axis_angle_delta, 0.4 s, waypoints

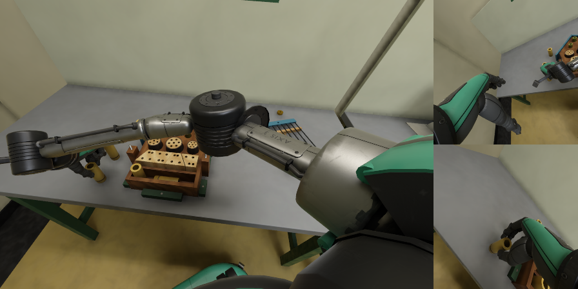R 531 133 65, 0 -1 -100, 97 -24 1, 24, tips 15 28 125, 23 67 125, 6 67 125, -10 42 59, -21 40 53. L 410 331 396, 0 0 -100, -99 16 0, 96, tips 15 12 123, 21 -106 124, 4 -106 125, -13 -107 122, -28 -104 102. Base. Head -28 43. Camera 114 -38 505, 58 -34 -74, -46 -88 4

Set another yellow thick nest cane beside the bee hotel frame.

right position: 0.0 0.0 0.0; gripper: 2.7; thumb: 0.0 -0.2 0.0; index: 0.0 0.2 0.0; middle: 0.0 0.1 0.0; ring: 0.0 0.0 0.0; little: 0.0 0.0 0.0
left position: 0.0 0.0 0.0
base: 0.0 0.0 0.0
